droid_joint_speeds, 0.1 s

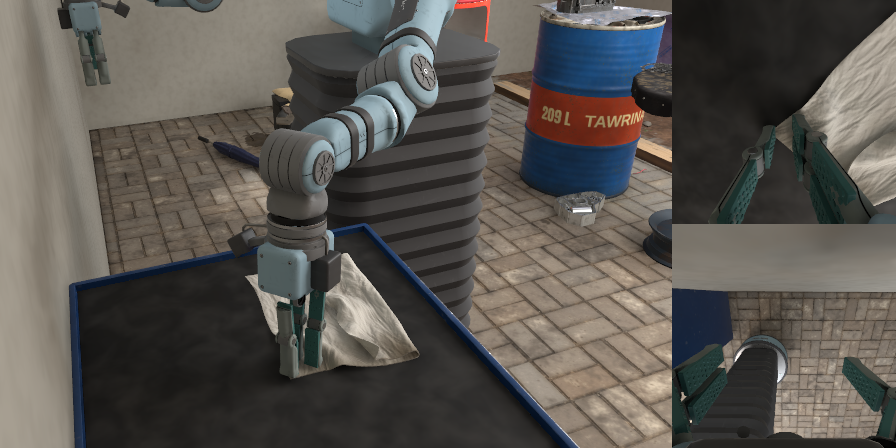R joints 70 0 45 0 -115 0, 552 -212 1126, 0 0 -100, 0 -100 0, 120. L joints 43 47 38 31 -85 96, 403 594 981, 8 9 -99, -76 -64 -12, 19. Torso joints 488. Camera 563 1139 1456, -32 -82 -47, -93 37 -2

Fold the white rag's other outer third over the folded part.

[-0.01, 0.00, 0.04, 0.00, -0.02, 0.00, 0.00, -0.21, 0.04, 0.32, 0.20, -0.34, 0.13, 0.84, 0.000]
